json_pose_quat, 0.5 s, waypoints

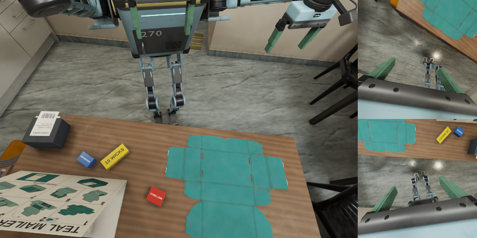R 430 -36 1248, 0 0 -100, 0 -100 0, 110. L 440 351 1172, 0 0 -100, 0 -100 0, 110. Base. Camera 816 -84 1497, -47 13 -87, 19 98 4
{"right": {"position": [0.430, -0.036, 1.248], "rotation": [0.000, -1.000, 0.000, 0.000], "gripper": 0.110}, "left": {"position": [0.440, 0.351, 1.172], "rotation": [0.000, -1.000, 0.000, 0.000], "gripper": 0.110}, "base": [0.000, 0.000, 0.000]}

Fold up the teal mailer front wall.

{"right": {"position": [0.431, -0.036, 1.248]}, "left": {"position": [0.440, 0.352, 1.172]}, "base": [0.017, 0.072, -0.059]}
